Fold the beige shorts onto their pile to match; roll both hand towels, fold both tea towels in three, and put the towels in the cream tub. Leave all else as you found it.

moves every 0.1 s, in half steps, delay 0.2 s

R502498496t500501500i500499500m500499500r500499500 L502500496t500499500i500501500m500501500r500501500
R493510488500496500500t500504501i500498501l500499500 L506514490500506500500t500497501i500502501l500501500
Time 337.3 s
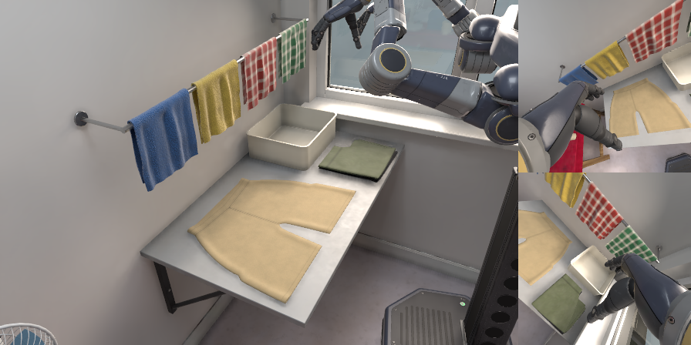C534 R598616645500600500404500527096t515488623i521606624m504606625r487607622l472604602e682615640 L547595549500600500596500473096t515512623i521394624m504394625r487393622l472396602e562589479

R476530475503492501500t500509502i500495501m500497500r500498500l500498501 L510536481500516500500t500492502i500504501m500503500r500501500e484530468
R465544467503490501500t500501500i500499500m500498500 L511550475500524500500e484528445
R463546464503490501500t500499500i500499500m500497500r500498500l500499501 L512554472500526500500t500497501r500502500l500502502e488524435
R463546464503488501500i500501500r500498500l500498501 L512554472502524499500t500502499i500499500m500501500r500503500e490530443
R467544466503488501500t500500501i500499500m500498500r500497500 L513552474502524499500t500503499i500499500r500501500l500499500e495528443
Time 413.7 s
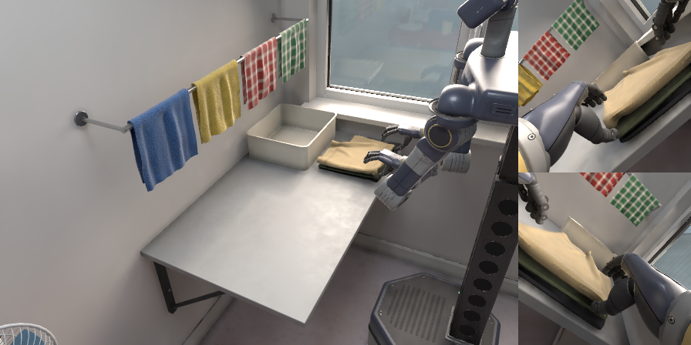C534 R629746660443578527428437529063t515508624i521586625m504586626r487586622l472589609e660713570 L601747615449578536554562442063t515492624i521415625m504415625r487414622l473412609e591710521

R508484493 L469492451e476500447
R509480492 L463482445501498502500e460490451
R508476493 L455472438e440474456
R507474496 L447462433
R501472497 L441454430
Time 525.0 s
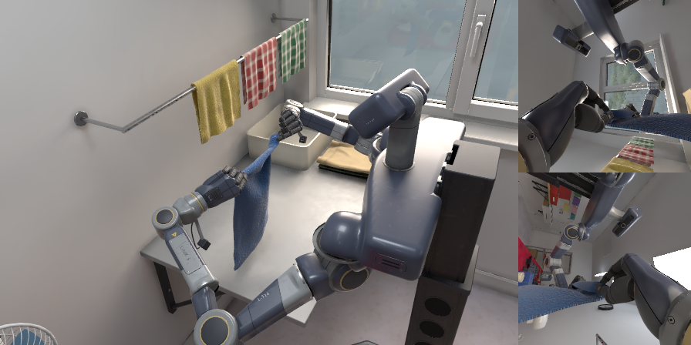C534 R501661536434509425565456438000t522541623i516555624m506545563r490543556l478542551e584693575 L473662488534509594414544526000t520459623i516444624m506455563r490457556l478458551e465691386

R503506498518500531500 L502506496518500531500
R503506498520500530500 L502506496518500531500
R503504498520500530500 L502504496518500531500
R503504498518500531500 L503504498518500531500
R504504500518500531500 L503504498518500531500
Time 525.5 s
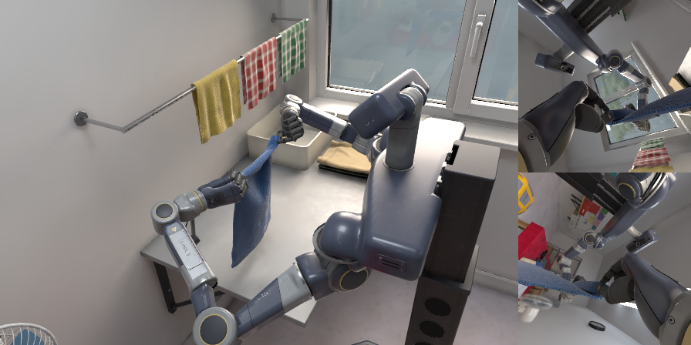C534 R501663536433502426573489433000t523542623i516555624m506545563r490543556l478542551e582692576 L473663488532502595406512531000t520459623i516444624m506455563r490457556l478458551e464691387

R504506500519500528500 L502506496518500531500
R503506498520500530500 L502506496517500529500
R503504498517500529500 L502504496516500528500
R503502498510500517500 L501502497510500517500
L501500497
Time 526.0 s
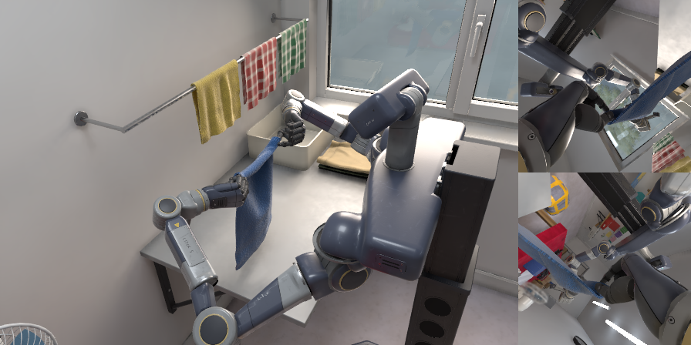C534 R502664536433495426572522434000t523542623i516555624m506545563r490543556l478542551e581692575 L473664488532495595407479530000t521459623i516444624m506455563r490457556l478458551e464691388

hold
hold
R502498499
hold
hold
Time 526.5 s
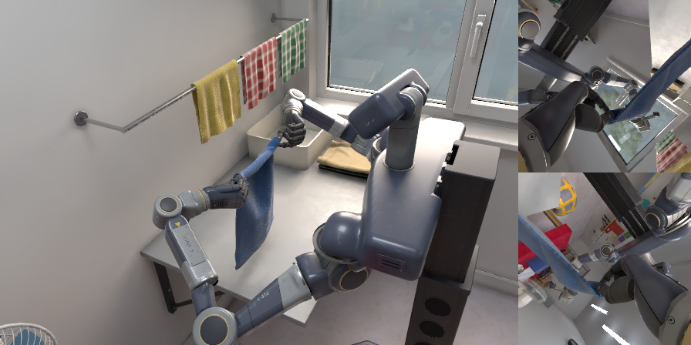C534 R502665536433494426571527435000t523542623i516555624m506545563r490543556l478542551e581693575 L473665488532494594408473530000t521459623i516444624m506455563r490457556l478458551e464691387

hold
hold
hold
hold
hold
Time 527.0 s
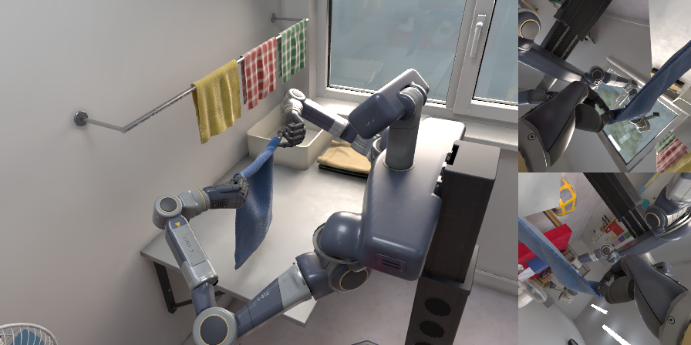C534 R502664536433494426571527435000t523542623i516555624m506545563r490543556l478542551e581692575 L473665488532494594408473530000t521459623i516444624m506455563r490457556l478458551e464691387

hold
R504502500508500514500 L502502496508500514500
R506506499516500528500 L504506495516500528500
R505506497520500530500 L504506495519500533500
R505506497520500530500 L504506495519500533500
R506506499518500531500 L504506495518500531500
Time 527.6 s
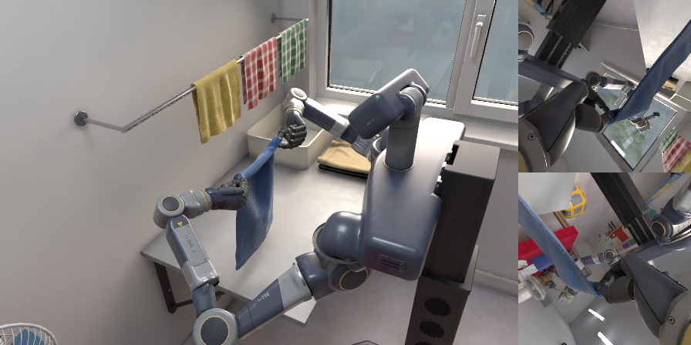C534 R502665536434491425566541437000t523542623i516555624m506545563r490543556l478542551e581693575 L474666488533491594413459527000t521459623i516444624m506455563r490457556l478458551e464691387

R506506499518500531500 L504506495518500531500e504498491
R505506497521500532500 L504506495518500531500
R503506498520500530500 L501506495518500531500
R504506500518500531500 L501506495518500531500
R506506499518500531500 L502506496518500531500
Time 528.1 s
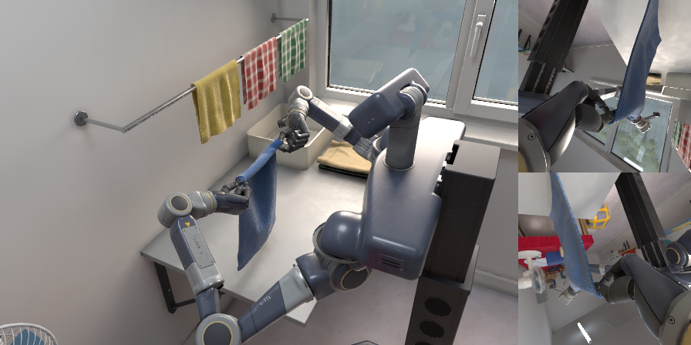C534 R503667535438485423549569447000t524542623i516555624m506545563r490543556l478542551e583696574 L475667487537485592430431517000t521459623i516444624m506455563r490457556l478458551e465692385

R506504499520500530500 L504506495518500531500
R506504499520500530500 L504506495518498531500
R503506498518502531500e513512495 L504506495518498531500
R503506498518502531500 L502506496518500531500
R506506499518500531500 L502506496518500531500
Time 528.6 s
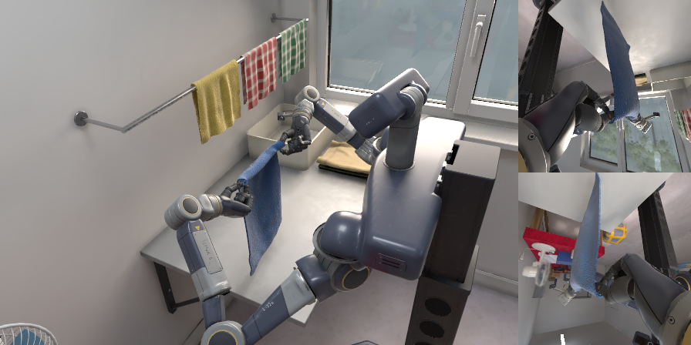C534 R504669535443481420525589462000t524543623i516555624m506545563r490543556l478542551e585699573 L475669486542481589454411503000t522459622i516444624m506455563r490457556l478458551e468695383

R504506500518500531500 L502506496518500531500
R503506498520500530500 L504506495517500529500
R505504497520500530500 L504504495517500529500
R505504497518500531500t496529484 L502504496518500531500
R505506497518500531500 L502506496518500531500
